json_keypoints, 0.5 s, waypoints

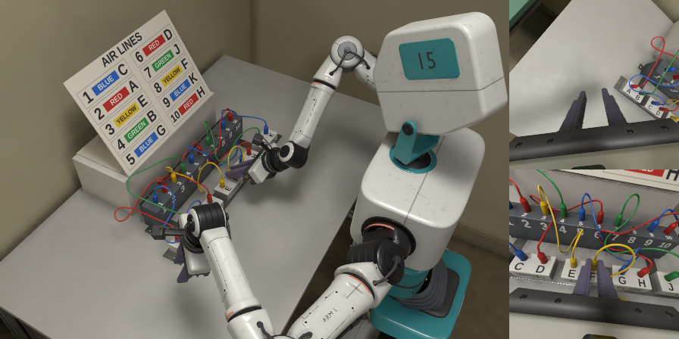R 561 -29 58, 76 1 -65, 1 -100 0, 13. L 447 376 158, 35 0 -94, 67 -70 25, 36. Base. Camera -19 857 1173, 34 -60 -72, -87 -50 1
{"right": {"points": [469.8, -30.2, 136.1, 560.8, -12.7, 58.1, 561.2, -46.0, 58.2]}, "left": {"points": [405.1, 375.6, 270.7, 465.3, 356.4, 165.0, 428.0, 395.2, 151.3]}, "base": [0.0, 0.0, 0.000]}

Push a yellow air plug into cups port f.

{"right": {"points": [472.1, -30.8, 139.6, 561.0, -19.6, 59.2, 561.3, -39.7, 59.2]}, "left": {"points": [406.9, 375.6, 269.8, 466.9, 356.4, 163.9, 429.5, 395.1, 150.3]}, "base": [0.1, 0.1, 0.000]}
